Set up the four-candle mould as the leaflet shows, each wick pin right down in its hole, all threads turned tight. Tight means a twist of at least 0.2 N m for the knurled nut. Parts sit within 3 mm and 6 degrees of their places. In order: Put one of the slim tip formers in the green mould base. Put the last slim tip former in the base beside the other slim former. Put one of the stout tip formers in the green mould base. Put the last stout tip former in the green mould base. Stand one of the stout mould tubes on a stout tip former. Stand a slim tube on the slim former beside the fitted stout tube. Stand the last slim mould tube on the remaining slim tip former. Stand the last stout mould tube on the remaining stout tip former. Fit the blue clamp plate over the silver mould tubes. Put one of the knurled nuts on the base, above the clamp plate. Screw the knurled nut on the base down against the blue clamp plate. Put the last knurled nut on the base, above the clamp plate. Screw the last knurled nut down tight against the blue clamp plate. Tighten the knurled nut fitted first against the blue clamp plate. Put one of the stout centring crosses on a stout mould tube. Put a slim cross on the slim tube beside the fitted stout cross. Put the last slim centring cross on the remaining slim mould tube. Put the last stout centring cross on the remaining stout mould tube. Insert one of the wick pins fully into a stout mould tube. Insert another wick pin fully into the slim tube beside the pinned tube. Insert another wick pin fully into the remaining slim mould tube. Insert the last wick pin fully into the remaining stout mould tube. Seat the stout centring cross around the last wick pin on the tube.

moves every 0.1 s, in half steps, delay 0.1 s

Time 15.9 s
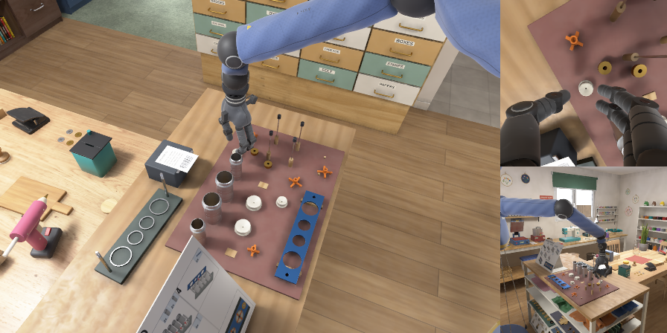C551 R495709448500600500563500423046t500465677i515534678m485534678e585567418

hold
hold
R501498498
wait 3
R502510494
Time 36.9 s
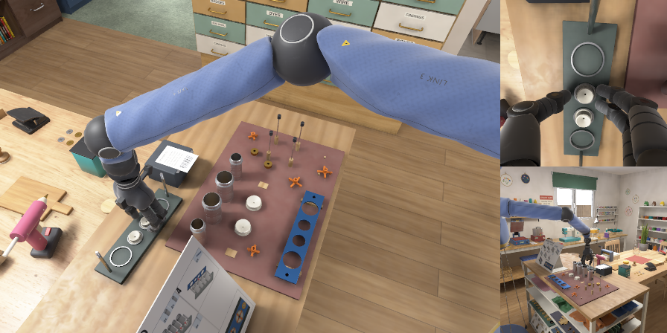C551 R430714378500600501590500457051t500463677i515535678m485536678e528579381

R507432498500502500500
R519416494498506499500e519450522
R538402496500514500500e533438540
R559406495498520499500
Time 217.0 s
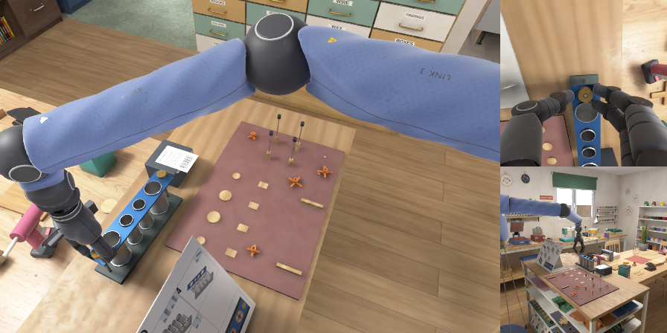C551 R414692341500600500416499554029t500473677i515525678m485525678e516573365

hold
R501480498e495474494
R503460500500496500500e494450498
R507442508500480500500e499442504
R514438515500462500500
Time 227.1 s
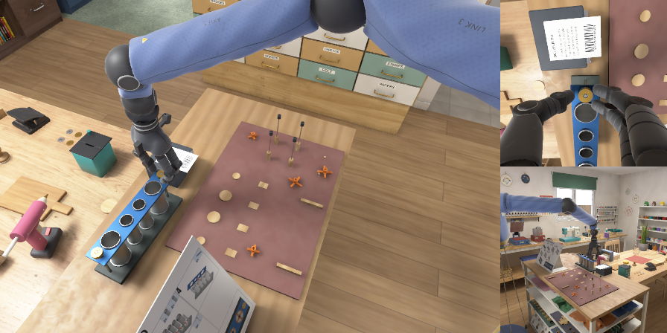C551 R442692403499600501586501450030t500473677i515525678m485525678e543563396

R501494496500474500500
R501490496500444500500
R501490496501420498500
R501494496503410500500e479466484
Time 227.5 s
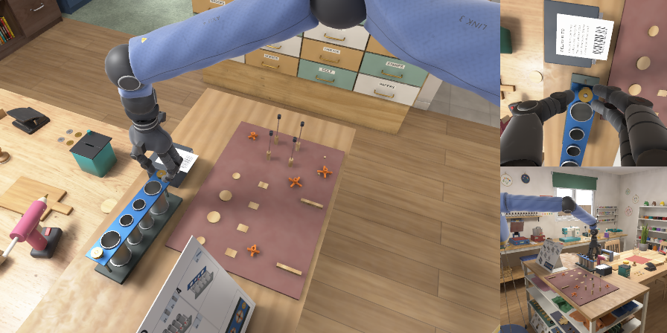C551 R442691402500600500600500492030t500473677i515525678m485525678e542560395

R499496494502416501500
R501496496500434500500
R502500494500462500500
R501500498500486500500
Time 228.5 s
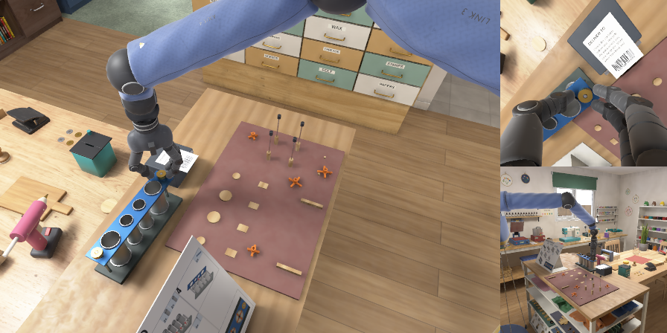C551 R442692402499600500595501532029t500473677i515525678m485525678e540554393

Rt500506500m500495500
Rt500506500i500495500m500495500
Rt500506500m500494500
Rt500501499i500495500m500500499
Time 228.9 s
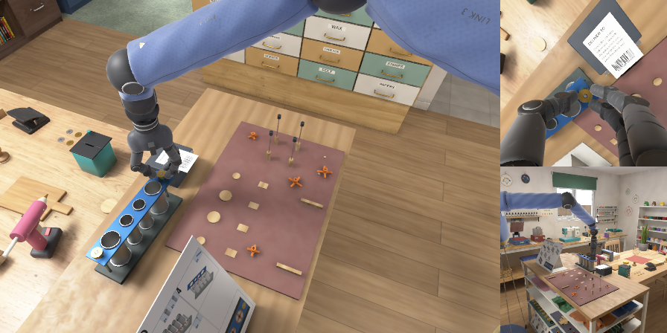C551 R442691402499600500595501532015t500481678i515519678m485519679e540554393

Rt500505498i500497499m500495498
Rt500514494i500491497m500489496
Rt500517493i500490495m500487495
Rt500511496i500493497m500491497
Rt500503499i500496499m500495498
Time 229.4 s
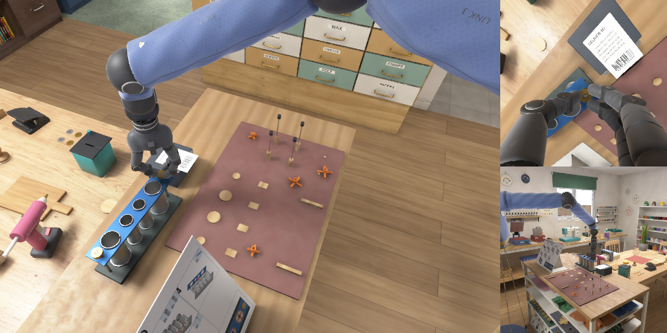C551 R442691402499600500595501532002t500490673i515515677m485515677e540553393

Rt500502500i500496499m500494499
Rt500503499m500494498
Rt500504499i500495498m500493498
Rt500504498
R500502497500508500500t500505498i500494498m500492497
R500504497500524500500
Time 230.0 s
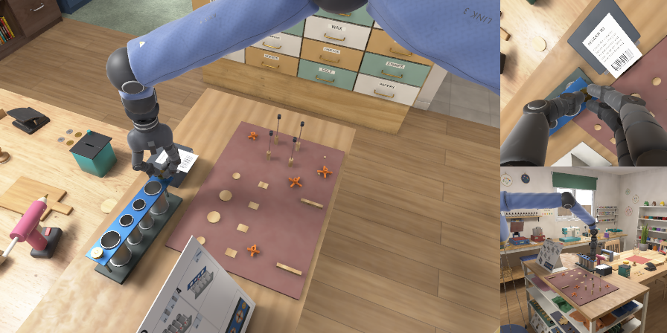C551 R442691402499600500595501531002t500490674i515515677m485515677e540554393

R500504497500534500500t500507497i500493497m500491496
R500504497500538500500
R500504497500540500500t500508496i500492496m500489496
R500506497500540500500
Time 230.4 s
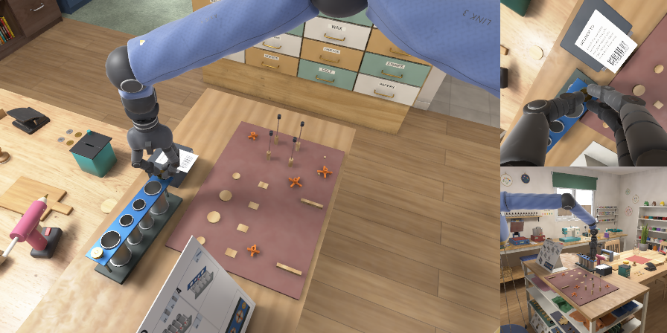C551 R442691402499600500600501508002t500491673i515515677m485516677e541557394

R501504496500540500500t500509495i500491496m500488495
R501504496500540500500
R499504494500540500500t500511495i500491496m500486494
R500504493500540500500
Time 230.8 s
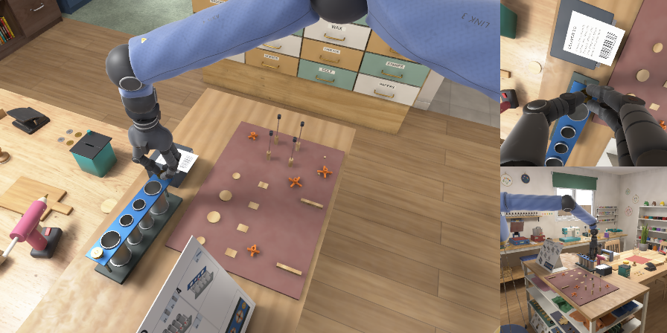C551 R442691403499600500598501480001t500491673i515513676m485517677e542560395

R500504493500540500500t500512495i500491496m500484494
R500504493500540500500
R499504494500534500500t500513494i500490496m500483494
hold
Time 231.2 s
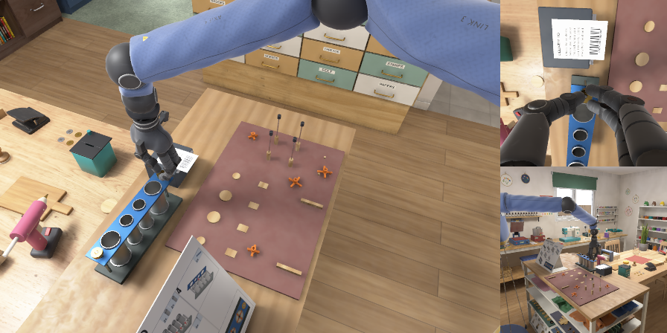C551 R442691403499600501589501454001t500491673i515512676m485517677e544563396

hold
Rt500514493i500489495m500482493
hold
Rt500511494i500492496m500485494
Rt500500499i500500499m500494497
Rt500487502i500510501m500504500
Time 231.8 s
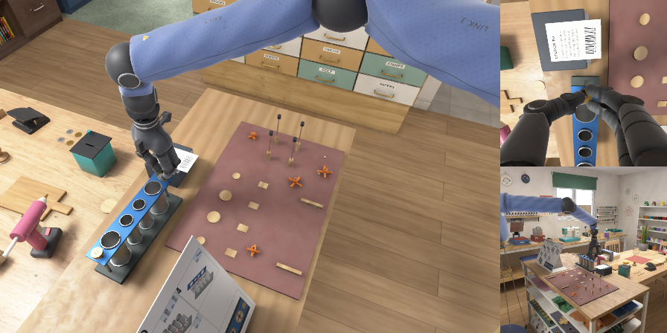C551 R442691403499600501587501451001t500491673i515512676m485517677e543563396

Rt500483504i500513502m500508501
Rt500481504i500514502m500509501
Rt500489502m500506501
Rt500497500i500502500m500502500
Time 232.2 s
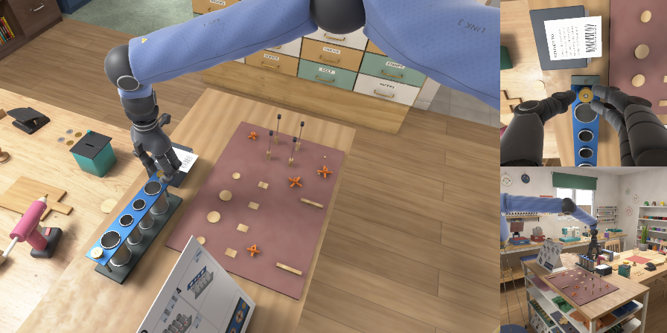C551 R441692403500600501587501450031t500472677i515526678m485525678e543564395

Rt500501500i500499500
Rm500499500
hold
hold
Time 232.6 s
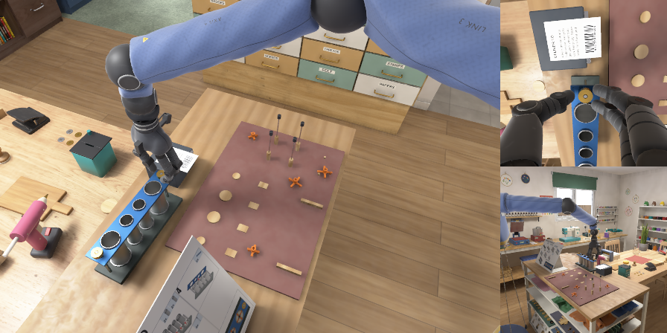C551 R442692403499600501587501450029t500473677i515525678m485525678e543563396

hold
R501478496m500501500
R504458495
R514440498
R530436500498498499500
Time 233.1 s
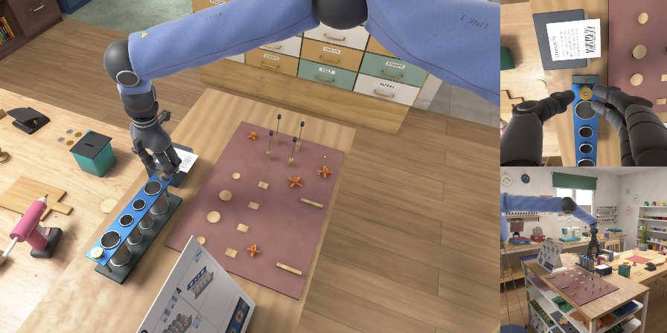C551 R442687403499600501587501450030t500473677i515525678m485526678e546559398

R555442504e541460529
R581458506500496497500
R604476511500494497500
R622498512498492496500
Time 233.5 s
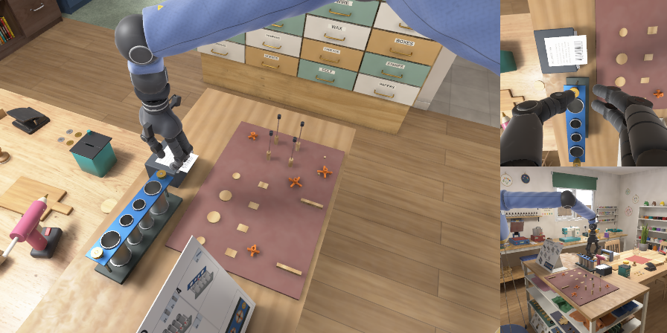C551 R455676404500600501588501452030t500473677i515525678m485526678e561551407

R626502512498492496500
R629504512499492494500
R629506512501492496500e599492538
R627508511499492494500e600494533
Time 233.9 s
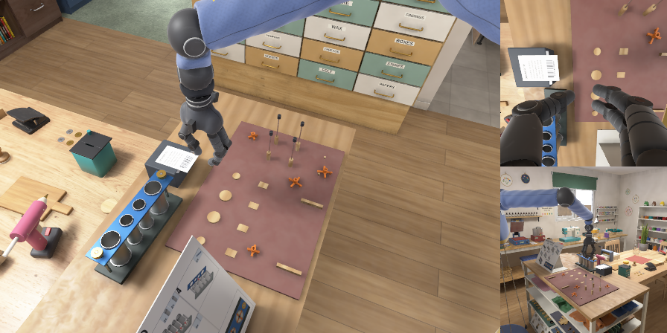C551 R482677408502600501591499458030t500473677i515525678m485526678e584548418

R629508512499492494500e601498529
R628506514499490494500e604498526
R630510513498490496500e607502521
R628516514498492496500
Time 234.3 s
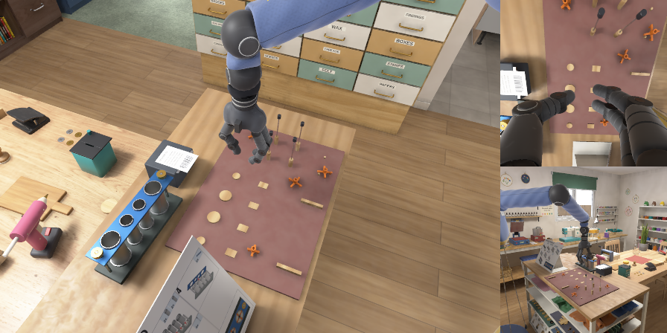C551 R510679411504600501593497464030t500473677i515525678m485526678e607547423

R622528512501494496500
R612542512501494496500
R587560508500494497500
R564570505500494497500e533538503
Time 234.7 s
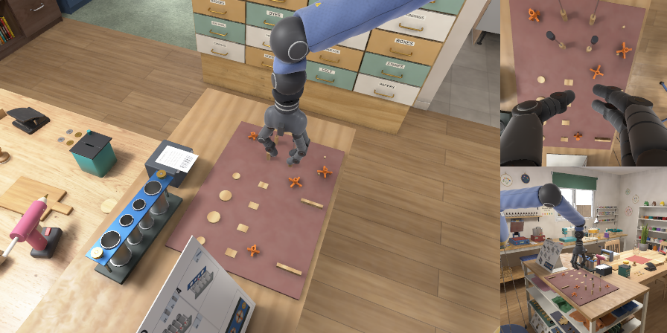C551 R535687415506600502595495469030t500473677i515525678m485526678e626552426

R539576502e509538502
R516572499e496536502
R507556498
R502532497
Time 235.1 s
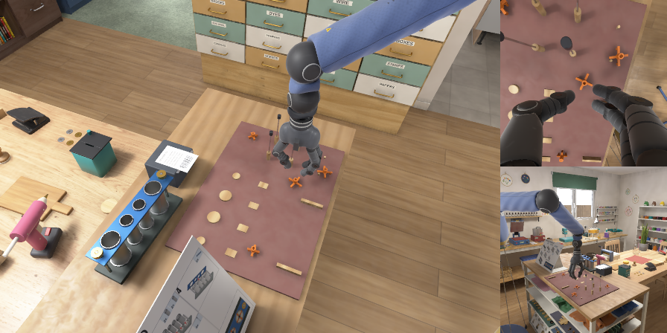C551 R542703415507600501595494471030t500473677i515525678m485526678e626559426

R502512497
R502502497
R500498497
hold
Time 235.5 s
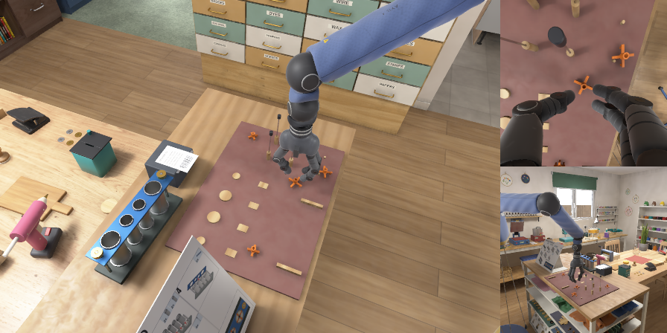C551 R542706416507600501595494470030t500473677i515525678m485526678e626560426

hold
hold
R501512496
R504526495t500503499i500498499m500498499
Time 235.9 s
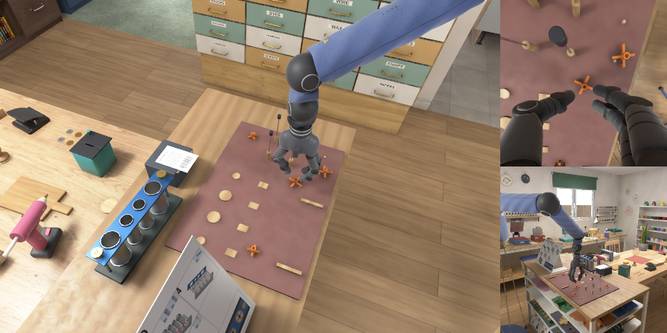C551 R542707416506600502595494470030t500473677i515525678m485526678e625561426

R504538495500500497500t500502500i500499500m500498500
R502538497t500503500i500498500m500498500
R500530497t500506498i500496499m500496499
R501518496t500499500i500500501m500499500
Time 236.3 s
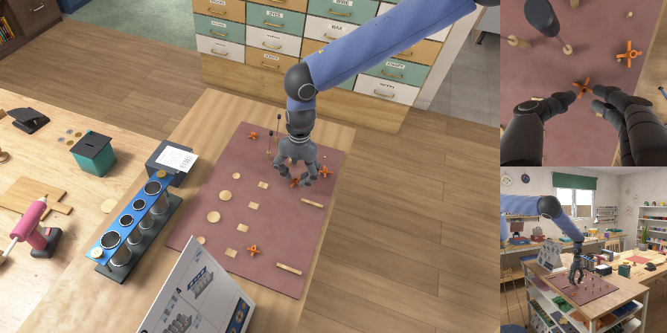C551 R543715415508600501595493470025t500476676i515523678m485524678e623566426

R501508496i500501501
Rm500501501
hold
hold
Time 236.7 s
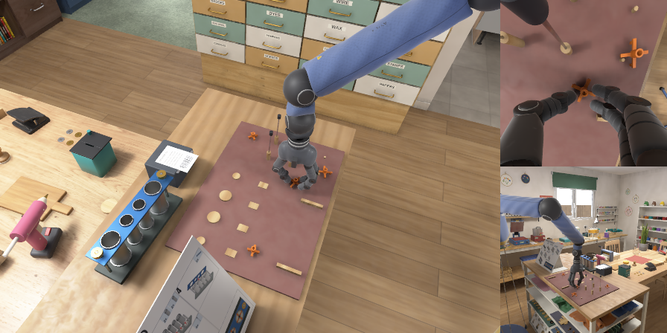C551 R543717415508600501595493470026t500475676i515524678m485523678e622567426

Rt500504500i500494500m500495500
hold
Rt500504501i500494500m500495500
Rt500504501i500494500m500495500
R500496497t500505500i500494500m500495500
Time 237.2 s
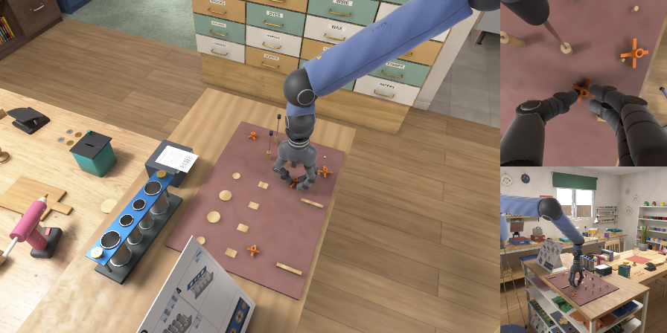C551 R543717415508600501595493470016t500479677i515517678m485518678e622567426

Rt500506500i500494500m500495500
Rt500506500i500494500m500495500
Rt500500499i500499500m500495500
Rt500499499i500499499m500495500
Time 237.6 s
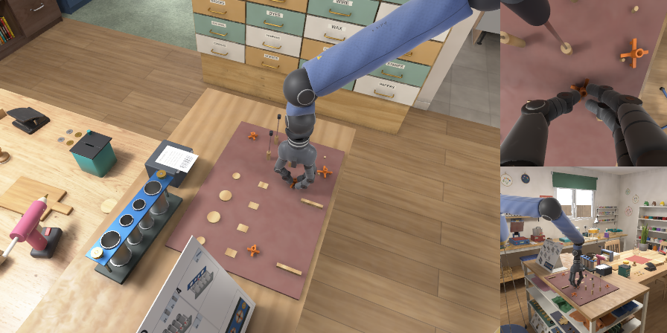C551 R542717415508600501595493470006t500484677i515513680m485512678e622567426

Rt500503499i500496499m500499500
Rt500507498i500494498m500499499
Rt500508498i500493498m500498498
hold
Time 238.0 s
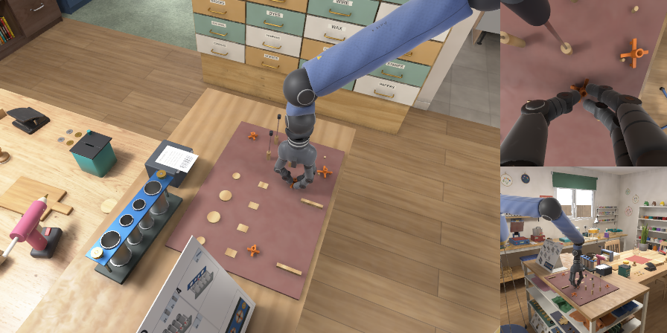C551 R542717415508600501595493470004t500485677i515513679m485509678e622567426

hold
R500478497i500493497
R498454496
R490428490
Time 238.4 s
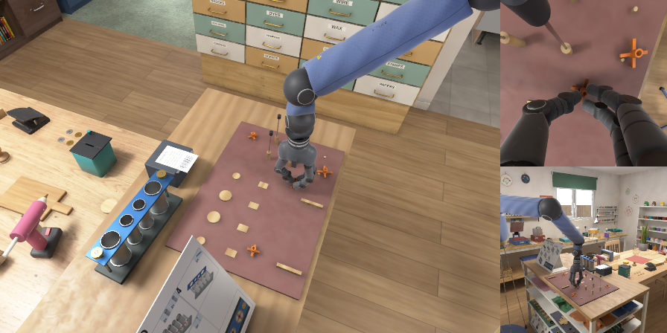C551 R542714415508600501595493470003t500485677i515513679m485508676e624564426

R477416480e494454501
R455416466500498500500
R432424451500494497500
R410438437500494497500
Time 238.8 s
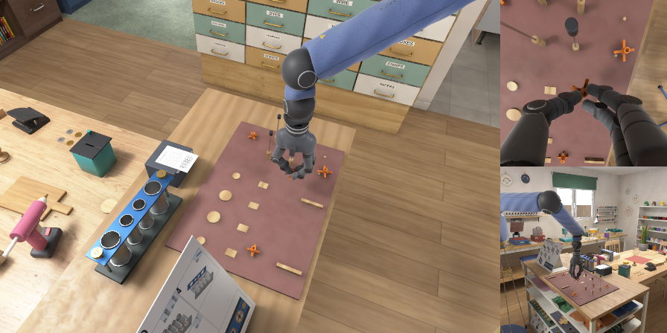C551 R536698410507600502596494471003t500486677i515513679m485508676e618555425

R397456427498494499500e395482486
R391470422500492500500
R392478424500492500500
R393484422500492500500
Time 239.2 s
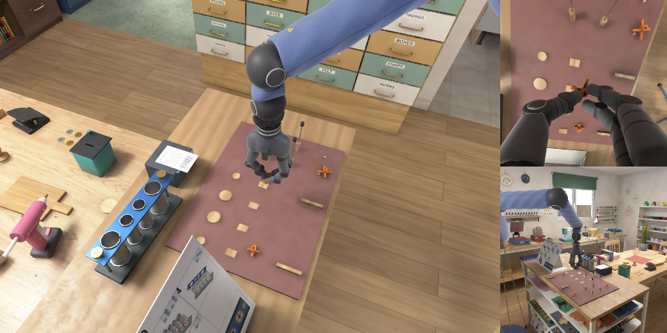C551 R514689396507600502597493477003t500486677i515513679m485508676e595553421

R389482421500492500500e382502464
R389482421500492500500e384498458
R391484422500492500500e389500454
R389484421500490500500e387504447
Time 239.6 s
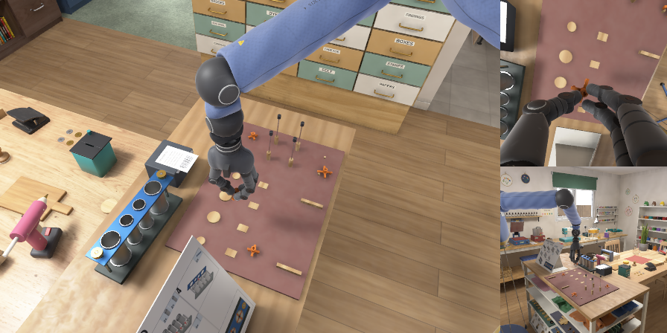C551 R490687380508600502598493482003t500486677i515513679m485508676e570552412

R389480424500490503500e392502444
R391486422500492503500e396506439
R392484424502492501500
R391486422502492501500
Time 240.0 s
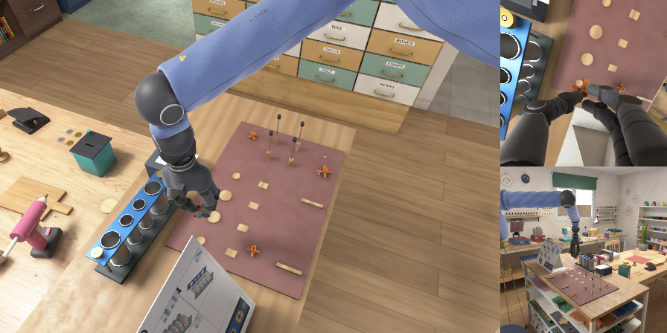C551 R467684364508600503599493489003t500486677i515513679m485508676e547552399

R387482424500492503500
R386490432499494502500
R382496444502494501500e402508401
R385504466502494501500e404494392
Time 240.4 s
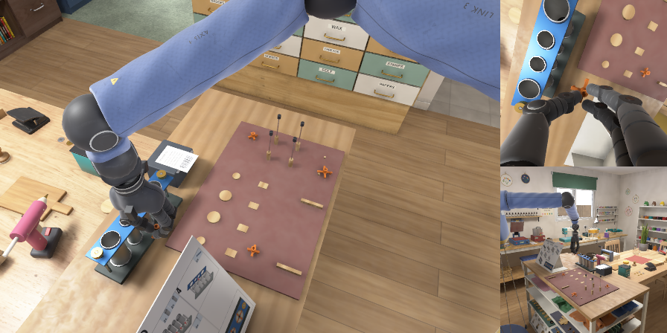C551 R443682349508600502600492494003t500486677i515513679m485508676e526553380

R394510488e418500400
R418508509502498504500
R445516516
R467516517
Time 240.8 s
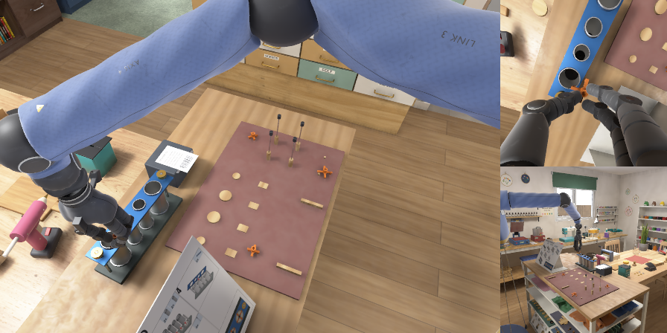C551 R422684347508600503600492496002t500486677i515513679m485508676e513555363

R479506514
R488502509
R496502502
hold
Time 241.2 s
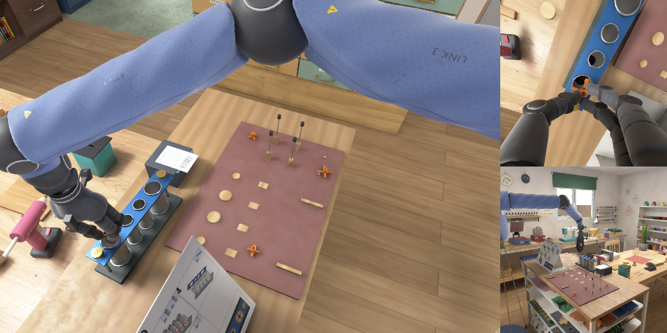C551 R418686349507600503600493496002t500486677i515513679m485508676e512557360

hold
hold
hold
hold
hold
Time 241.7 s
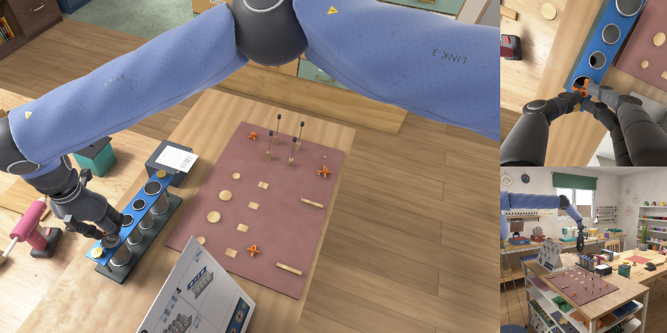C551 R418687350507600503600493496002t500486677i515513679m485508676e512557361

hold
hold
R501498498
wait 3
R502506497498504499500
R504514498500510497500
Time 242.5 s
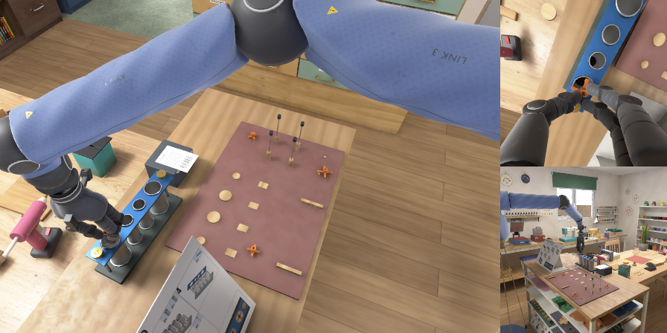C551 R418687350507600503600493495002t500486677i515513679m485508676e512557361

R502518497
R500514497
R501510498
R501508498
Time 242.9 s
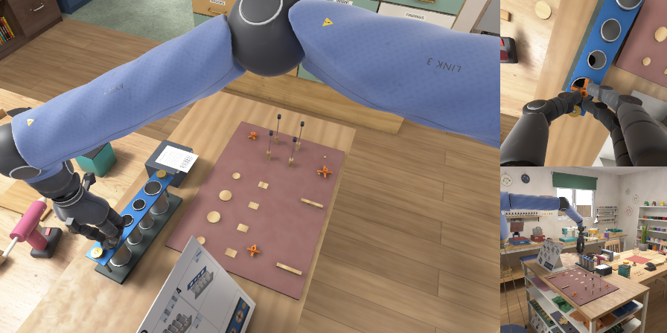C551 R418691350508600503599492492002t500486677i515513679m485508676e511560359

hold
R502500497
hold
hold
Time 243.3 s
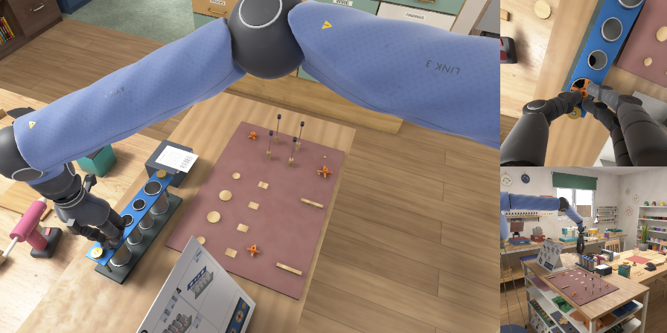C551 R418692350508600503599492492002t500485677i515513679m485508676e511561359

Rt500503499i500494498
Rt500501499i500498499
Rt500499500i500501500m500501500
Rt500498500i500502500m500503500
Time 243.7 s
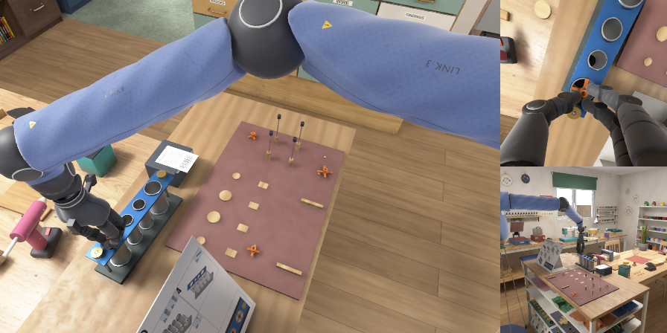C551 R418692350508600503599492492004t500484677i515514679m485508676e511561359

Rt500497500i500503500m500504500
Rt500496500i500504500m500505500
Rt500492500i500508499m500510501
Rt500492500i500506499m500510501
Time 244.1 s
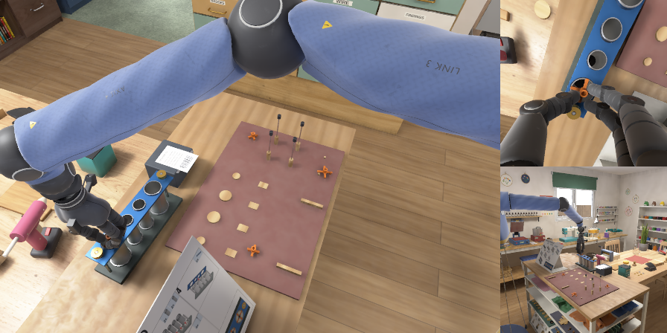C551 R418692350508600503599492492014t500480677i515519679m485514677e511561359

Rt500493500
Rt500499500i500501500m500504501
Rt500501500
Rt500502500
hold
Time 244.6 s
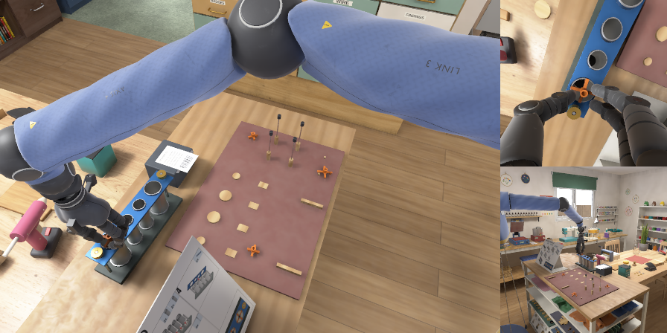C551 R418692350508600503599492492023t500476677i515522678m485522678e511561359

Rt500501500
hold
Rt500499500i500501500m500502500
R502498497499492502500
R502500497499484502500
R502498497502482501500
R502494494502486501500
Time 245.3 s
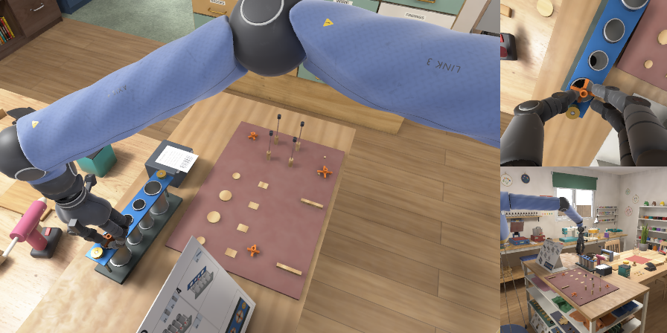C551 R418692350507600503600493500025t500475677i515523678m485523678e511560360

hold
R502496497500498500500
hold
hold
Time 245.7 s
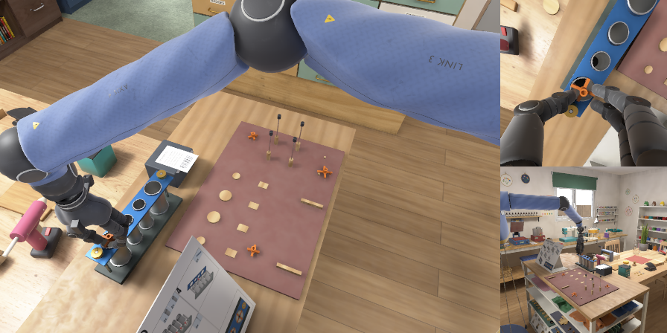C551 R418692350507600504600493504026t500475677i515523678m485524678e512559360

Rt500505500i500494500m500495500
hold
Rt500505500i500494500m500495500
Rt500505500i500494500m500495500
Rt500505500i500494500m500495500
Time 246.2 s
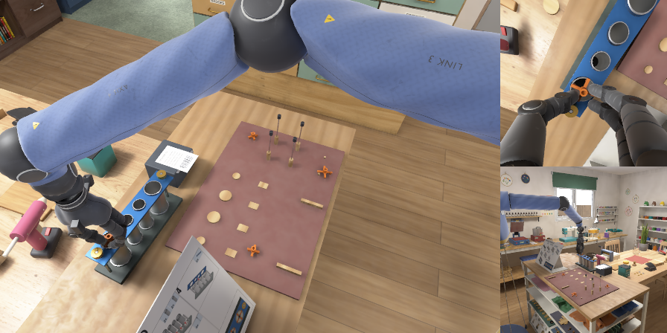C551 R418692350507600504600493504013t500481677i515516678m485518678e512559360

Rt500505500i500494500m500495500
Rt500501500i500499500m500495500
Rm500495500
Rm500495500
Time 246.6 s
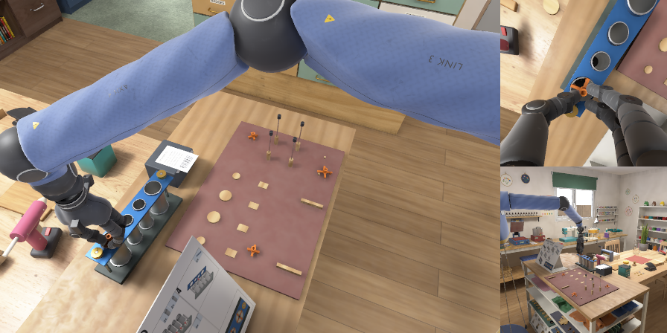C551 R418692350507600504600493504007t500483677i515514679m485511678e512559360

Ri500499499m500495500
Rt500504498i500495498m500499499
Rt500506498i500494498m500499499
hold
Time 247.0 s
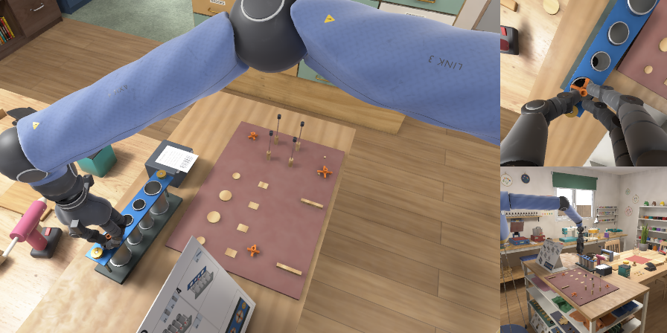C551 R418692350507600504600493504004t500485676i515514678m485508677e512559360

Ri500494498m500499499
hold
hold
R500498497500512500500
R500498497500524500500
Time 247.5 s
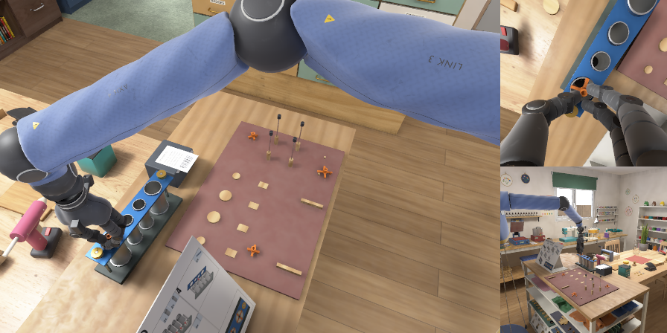C551 R418692350507600503600493501003t500485676i515514679m485507676e512560360

R500498497500530500500
R500498497500528500500
R501498498500518500500
R501498498
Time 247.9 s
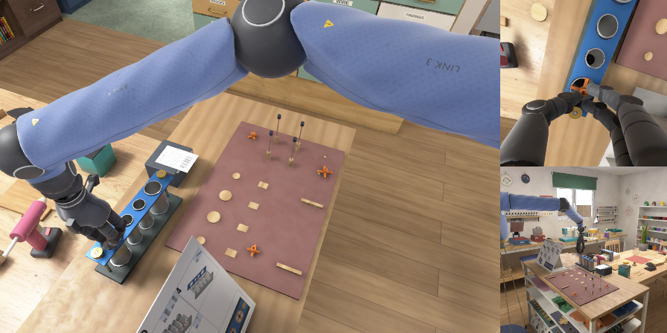C551 R418692350507600502598493482003t500485676i515514679m485507676e512562361

hold
hold
Rt500502499i500497499
Rt500501500i500499500
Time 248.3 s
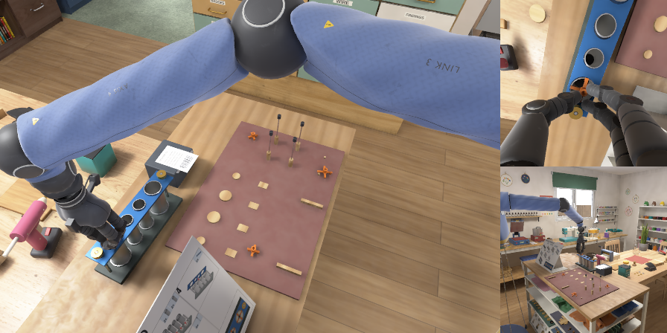C551 R418692350507600502598493482003t500485676i515514679m485507676e512562361

Rt500498500i500502500m500502500
Rt500497500i500503500m500503500
Rt500496500i500504500m500505500
Rt500492500i500507500m500511501
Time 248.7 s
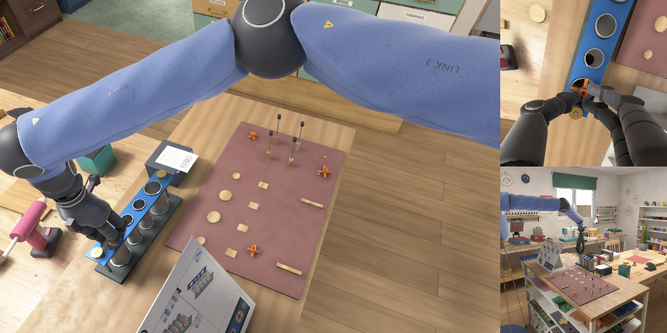C551 R418692350507600502598493483009t500482677i515517679m485510676e512562361

Rt500495500m500511501
Rt500497500i500504499
Rm500505501
hold
